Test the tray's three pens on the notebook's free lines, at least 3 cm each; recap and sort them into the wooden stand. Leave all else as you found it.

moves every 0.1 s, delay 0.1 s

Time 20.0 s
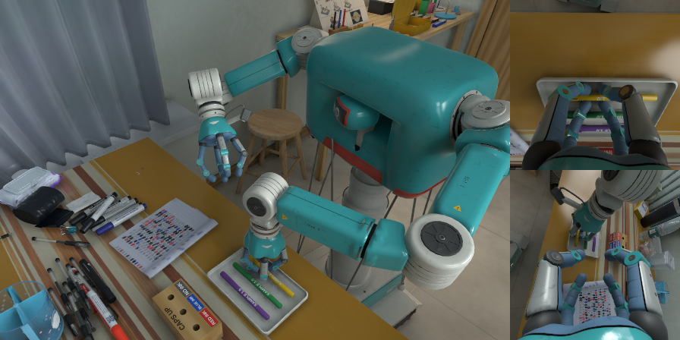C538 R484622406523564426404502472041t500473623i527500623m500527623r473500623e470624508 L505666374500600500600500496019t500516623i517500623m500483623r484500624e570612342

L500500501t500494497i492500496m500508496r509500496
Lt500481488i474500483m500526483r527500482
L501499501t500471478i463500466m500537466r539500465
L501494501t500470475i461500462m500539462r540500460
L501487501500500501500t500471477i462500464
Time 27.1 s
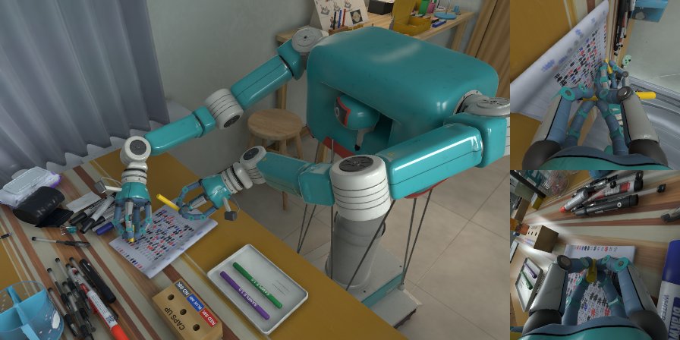C538 R427662398506554416495584554005t500487621i509500620m500505619r492500619e478629490 L456655409415547477496449414008t500510621i512500621m500489621r489500622e546602370

Ri466498466r533498468 Li463499463m499537462r539499458
Ri466498466m501473475r533498468 Li463499463m499537462r539499458
Ri466497466m501473475r533497468 Li463499463m499537462r539499458
Ri466497466m501473475r533497468 L499501499i463499463m499537462r539499458
Ri466497466m501473475r532497468 L499503499t500477484i463499463m499537462r539499458
Rt500528476i466497466r532497468 L499504499i463499463m499537462r539499458
Ri466497466m501473476r532497468 L499504498i463499463m499537462r539499458
Ri466497466r532497468 L499504499i463499463m499537462r539499458
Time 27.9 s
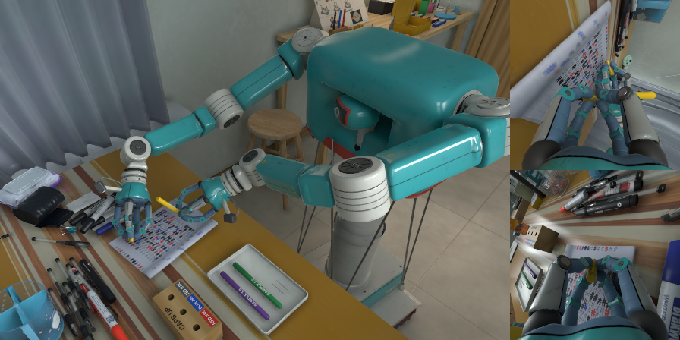C538 R427662398506554416495584554005t500487621i509500620m500505619r492500619e478629490 L456656408415547477496449414008t500510621i512500621m500489621r489500622e546603370

Ri466497466r532497469 L500503500i463499463m499537462r539499458
Ri466497466m501474477r532496469 L500503500i463499463m499537462r539499458
Ri466496466r532496469 L500503500i463499463m499537462r539499458
Ri466496465r532496468 L500503500i463498463m499537462r539499458
Ri466496465r532496468 L500505500i463498464m499537462r539499458
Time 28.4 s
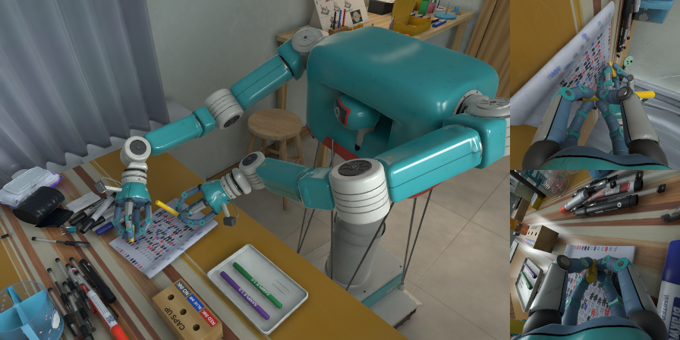C538 R427662398506554416495584554005t500487621i509500620m500505619r492500619e478629490 L456658408415547477496449414009t500510621i512500621m500489621r489500622e546605371

R500499500500500500500i466496466m501474478r532496469 L500499500i463498464m499537463r539499458
Ri466496465r532496468 Li463498464m499537462r539499457
Ri466496465m501475478r532496468 Li463498464m499537462r539499457
Ri466496465r532496468 Li463498464m499537463r539499458
Ri466496466m501475479r532496469 Li463498464m499537462r539499458
